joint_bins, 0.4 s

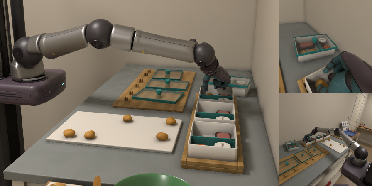R joints 16 75 43 34 9 62 -40, 756 121 914, -25 44 -86, 78 62 9, 18, tips 16 24 124, 15 70 125, 6 44 69, -10 41 62, -22 39 56. Torso joints 632. Base. Camera 790 -1297 1322, -21 93 -30, 98 22 0

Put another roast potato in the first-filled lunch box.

146 104 128 162 127 123 125 63 128 128 128 128 128 128 128 127 131 128 128 130 128 128 129 128 128 128 128
